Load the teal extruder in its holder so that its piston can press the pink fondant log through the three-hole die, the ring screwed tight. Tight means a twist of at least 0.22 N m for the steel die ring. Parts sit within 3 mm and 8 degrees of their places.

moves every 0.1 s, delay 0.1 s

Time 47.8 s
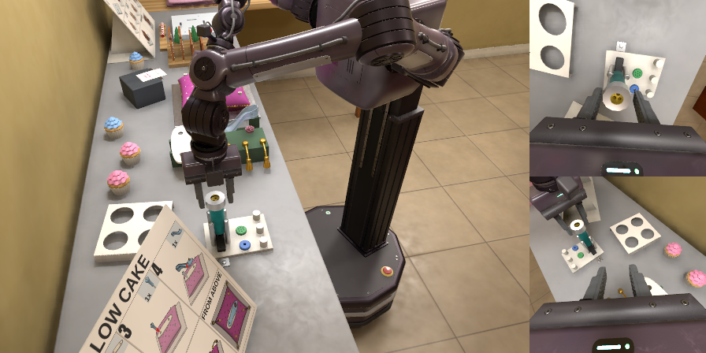C542 R463629457473568432407500537036e464581577 L473653402500600500597500525050e548563409

L502499500500474500500
L502499500500462500500
L501500500500454500500
L501500500500450500500
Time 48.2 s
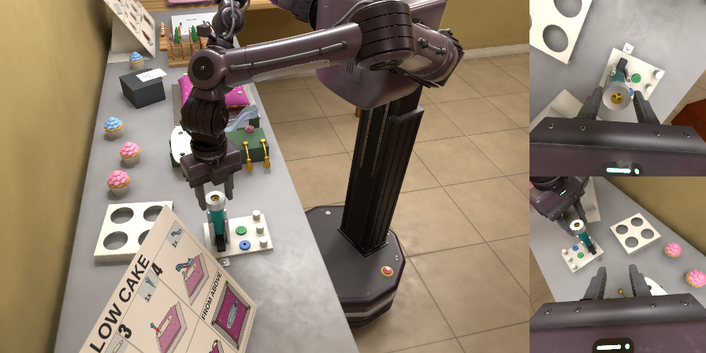C542 R462629457473568432407500537036e464581577 L473653403500600500581500558050e548565408

L502500500500450500500e496509498
L502499500500450500500
L502499501500450500500e497501502
L501500500499449500500
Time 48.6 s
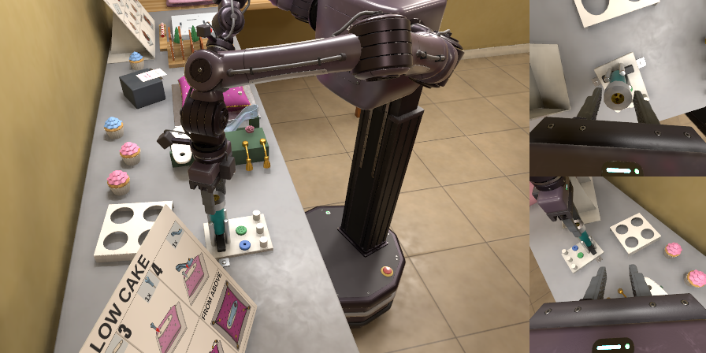C542 R462629457473568432407500537036e464581577 L473653402500600500519500598050e547569406

L501499501499450500500e496501503
L502500500500450500500e497501502
L501499500500450501500e497500502
L501500500500449500500e497501503
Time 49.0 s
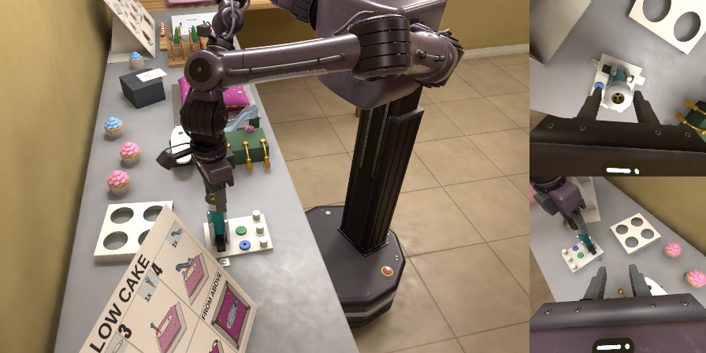C542 R462629457473568432407500537036e464581577 L473653402500600500446500584050e547568406

L502499501500450500500e496503502
L502499501500450500500e497501502
L502500500500450500500e497500503
L501499500500450500500e496501503
